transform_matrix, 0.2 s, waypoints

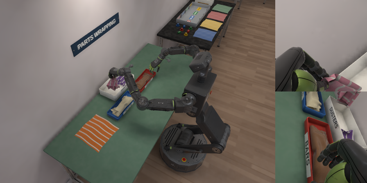R 494 -171 112, 1 1 -100, 51 86 1, 42, tips 15 18 124, 21 75 125, 4 75 125, -13 76 122, -28 78 109. L 716 195 236, 33 -4 -94, -94 11 -33, 0, tips 14 -37 125, 22 -51 126, 4 -52 127, -12 -47 121, -28 -49 109. Base. Camera -156 1173 1407, 37 -58 -73, -85 -53 -1
right matrix: -0.863 0.506 0.008 0.494 0.506 0.863 0.006 -0.171 -0.004 0.009 -1.000 0.112; gripper: 0.042; thumb: 0.015 0.018 0.124; index: 0.021 0.075 0.125; middle: 0.004 0.075 0.125; ring: -0.013 0.076 0.122; little: -0.028 0.078 0.109
left matrix: -0.117 -0.936 0.330 0.716 -0.993 0.112 -0.035 0.195 -0.004 -0.332 -0.943 0.236; gripper: 0.000; thumb: 0.014 -0.037 0.125; index: 0.022 -0.051 0.126; middle: 0.004 -0.052 0.127; ring: -0.012 -0.047 0.121; little: -0.028 -0.049 0.109
base: 0.000 0.000 0.000

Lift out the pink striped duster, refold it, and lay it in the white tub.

right matrix: -0.863 0.506 0.007 0.495 0.506 0.863 0.001 -0.168 -0.006 0.004 -1.000 0.112; index: 0.021 0.076 0.125; middle: 0.004 0.076 0.126; ring: -0.013 0.076 0.121
left matrix: -0.117 -0.937 0.330 0.717 -0.993 0.111 -0.038 0.199 -0.001 -0.332 -0.943 0.235; thumb: 0.017 -0.059 0.117; index: 0.020 -0.038 0.121; middle: 0.004 -0.046 0.124
base: 0.001 0.050 0.000
